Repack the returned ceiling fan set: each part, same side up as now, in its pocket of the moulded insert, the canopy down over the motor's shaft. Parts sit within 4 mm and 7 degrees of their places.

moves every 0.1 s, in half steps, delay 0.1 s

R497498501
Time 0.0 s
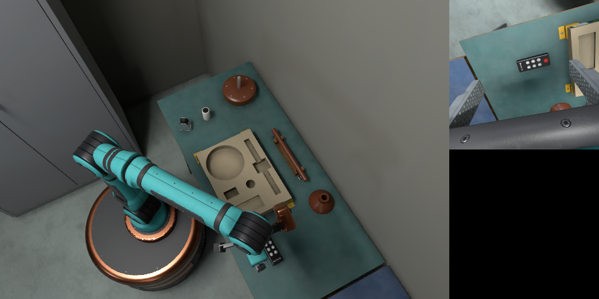C564 R507770298500600500457500590110

E492510
E471535
E444569
E421597
E411610
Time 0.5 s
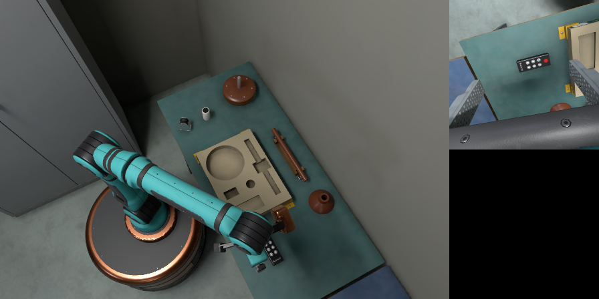C564 R507771298500600500457500590110

E417602
E439576
hold
hold
hold
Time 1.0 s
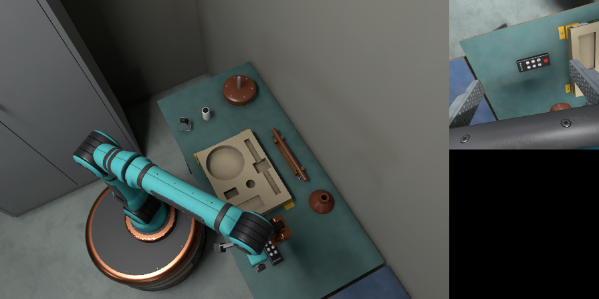C564 R507771298500600500457500590110

hold
hold
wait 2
R501512507501504498465
R507528514502510496500
R513542519502522490500
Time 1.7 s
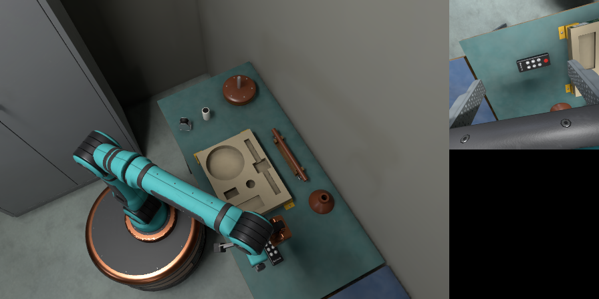C564 R507771298500600500458500591095

R515548520504532486500
R516546519504540484500
R514544520504544482500
R513540518503544482500
R515540518502544480500
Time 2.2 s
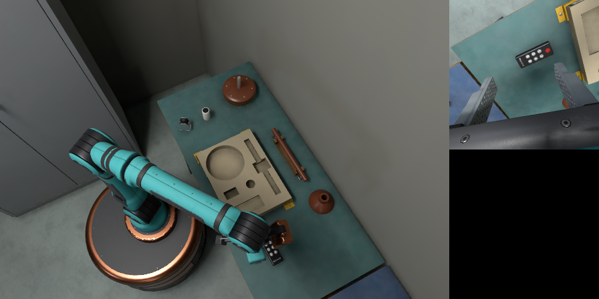C564 R511781302508600502479500598075

R516540517501544480500
R515540515500544480500
R514538514498544480500
R515538513497544482500
R514538515496544482500
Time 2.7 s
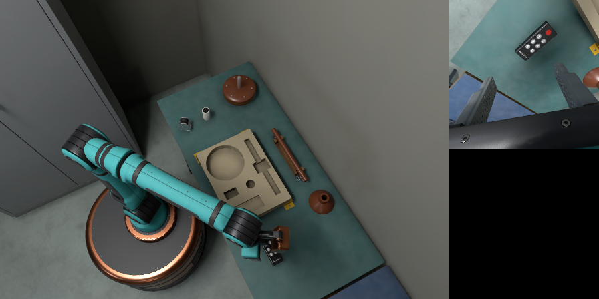C564 R514790305522598498511500599075

R513538514495544483500
R512540514493544481500
R512540513492542481500
R513538512491542482500
R512538512491542484500
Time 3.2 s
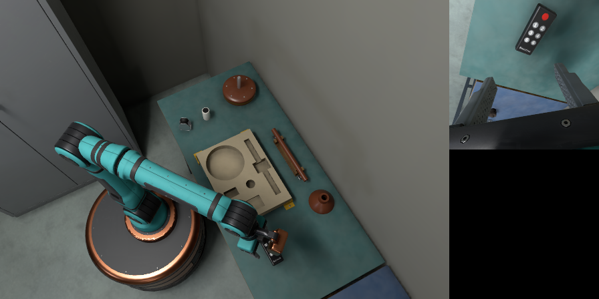C564 R517798308531594486542500591075

R513538511492544484500
R510538513491544485500
R510538510487544485500
R509538511486544486500
R509538510486544488500
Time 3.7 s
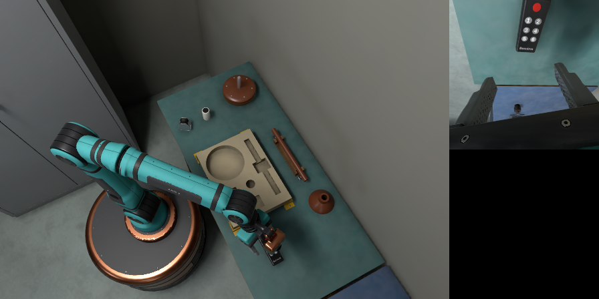C564 R520807310534589469568500573075

R510540512487544488500
R513550516488540490500
R515558521489534492500
R513556520492522495500
R511546518
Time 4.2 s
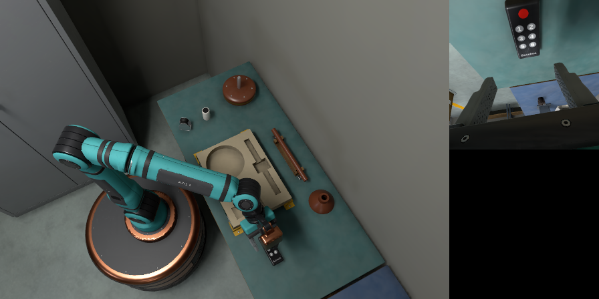C564 R523815312529583453585499552075

R505526512
hold
hold
hold
R499498502
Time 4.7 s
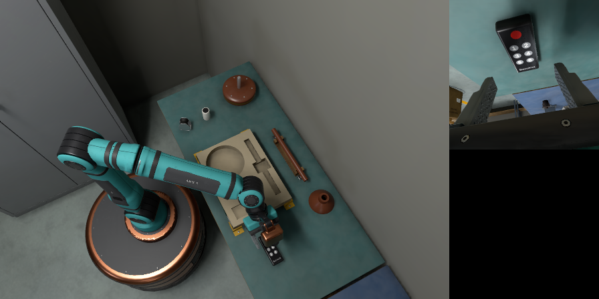C564 R525823315527581449589500546075

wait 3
R496496503
hold
hold
R497496501
hold
hold
R500508496
R503520490
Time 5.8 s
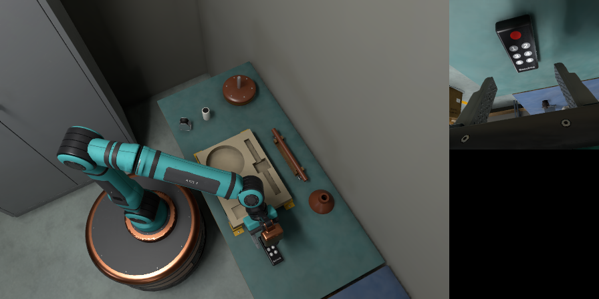C564 R525823315527581449589499546075

R507536483
R509546478
R507546477499500502500
R506540480
R505530487
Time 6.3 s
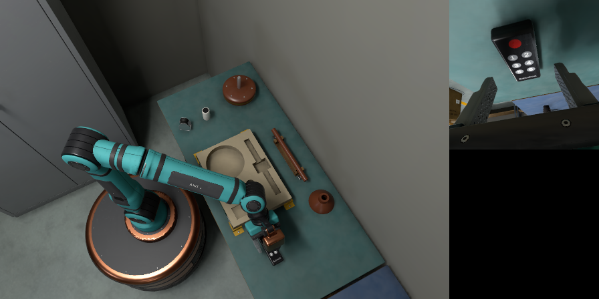C564 R526829312527581449589499546075

R505522491
R503514495
R499506497
hold
hold
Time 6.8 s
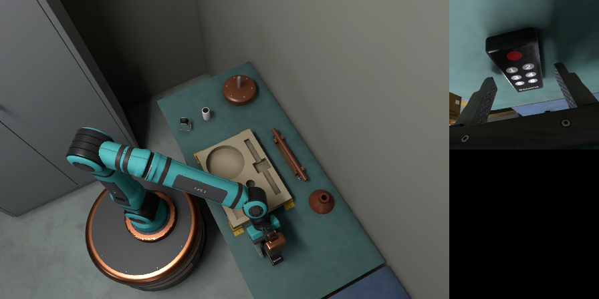C564 R528835310526581448589500546075

hold
R497496501500500500460
R497496501500500500460
R497496501500500500460
R497498501501500498460
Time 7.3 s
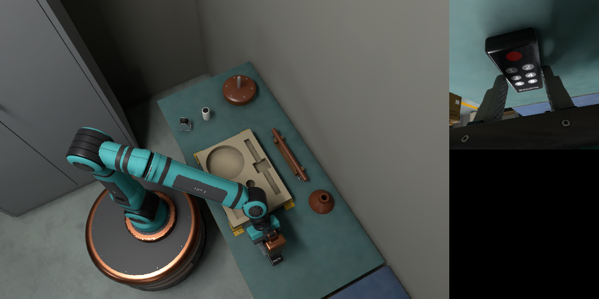C564 R528835310526582448589500546044

R497498501501500498490
R497498501500500500490
R497490501500500500490
R497476501
R496456503500496500500
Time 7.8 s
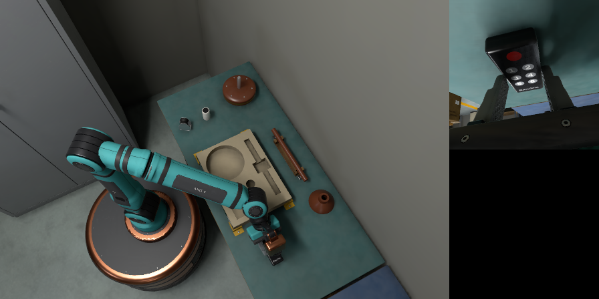C564 R528835310526582449589500546044

R496438507498490499500
R494434512498480499500
R491444520498468499500
R488458528500458500500
R487468532500454500500
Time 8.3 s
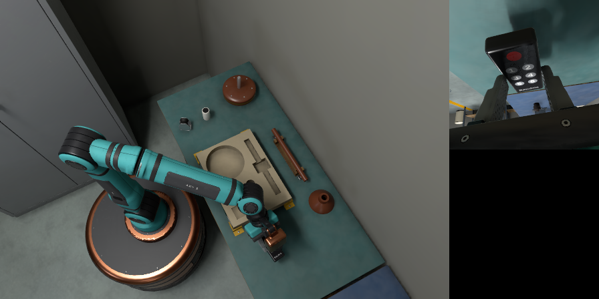C564 R527824312533581452582501557044

R485476534501452498500
R483482535501454498500
R483484537501454499500
R484486539500452500500
R482488539500452500500
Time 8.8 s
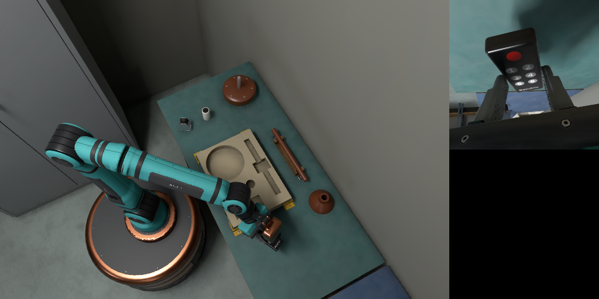C564 R524820319547581466559500581044

R480490538500452500500
R481490539501452497500
R479492539501452497500
R479494539502454499500
R480496540500454500500
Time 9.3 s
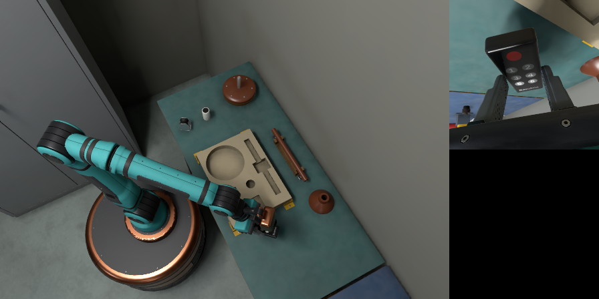C564 R521819326555581482531500595044

R479494540500452500500
R477494541500452500500
R476496539500452500500
R478498539502452500500
R477498540502452500500
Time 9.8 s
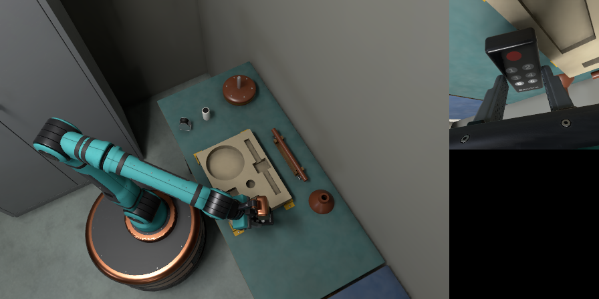C564 R517818335558581501498501600044

R476498540502452500500
R473500542500454500500
R470502549500456500500
R469508547500464500500
R472516541500476500500
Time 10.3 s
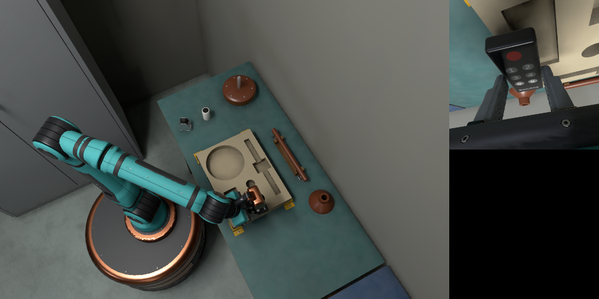C564 R511819344554581521462501593044

R479518528
R488512516
hold
hold
hold
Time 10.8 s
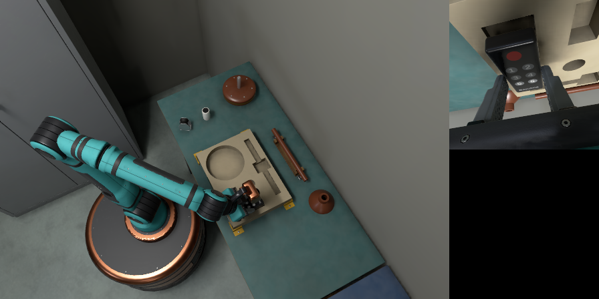C564 R508822349552581526455501589044

hold
hold
R498498499
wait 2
R498500499
R498504499
R496510498
R496512498
R498512499
R498512499
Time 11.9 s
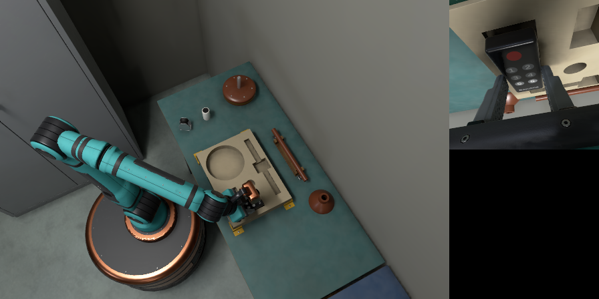C564 R508824349552581526455500589044

R498512499
R498510499
hold
hold
hold
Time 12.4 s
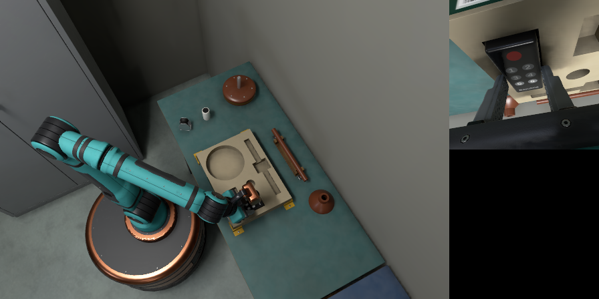C564 R508826349552581526455500590044

R497498501500500500517
hold
hold
hold
R498496499
R493484496
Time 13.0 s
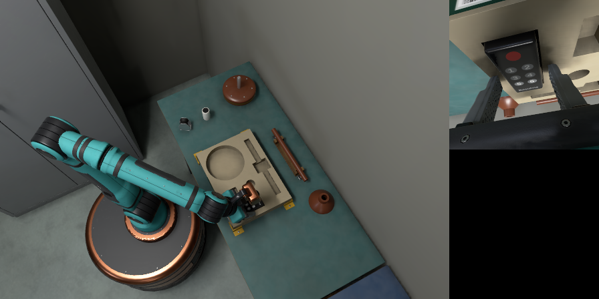C564 R508826349552582525455500590061

R488470496
R492458507
R503454521500504500500
R521460544503514499500
R533472559503526499500
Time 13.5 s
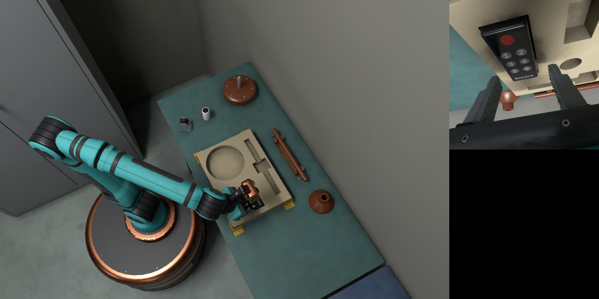C564 R508820351552582525457500590061

R539482562503536499500
R538490559503542499500
R536494553503546499500
R535498552503548497500
R536500551503548497500
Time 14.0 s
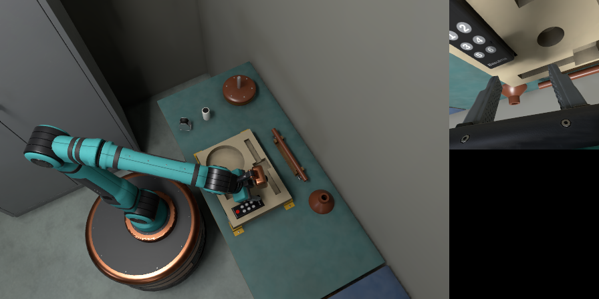C564 R516817363557582511482499598061

R535500551503546496500
R535502551504546496500
R536502550504546496500
R535502550504546498500
R535502550504548498500
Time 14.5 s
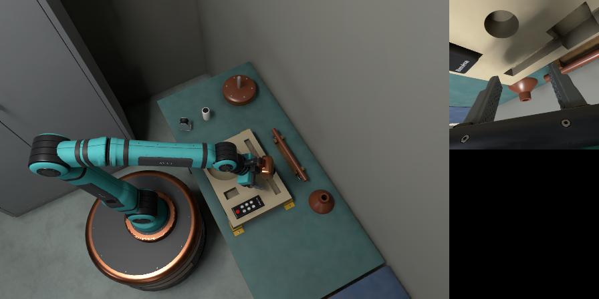C564 R523818373559580493516497599061

R534502550502548498500
R534502549501548496500
R532502550501546496500
R532500550502546495500
R531502549503546496500
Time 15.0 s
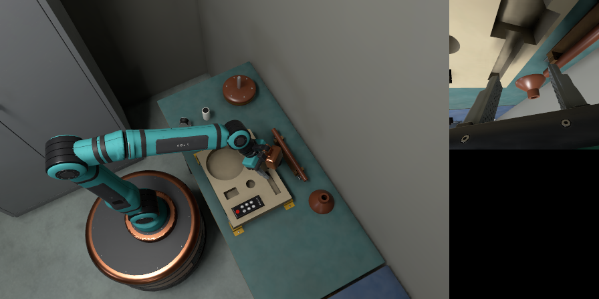C564 R531819383555580474548495588061

R532502551502548496500
R532502551501548497500
R531502552500546497500
R530502551500546497500
R531504552500546497500
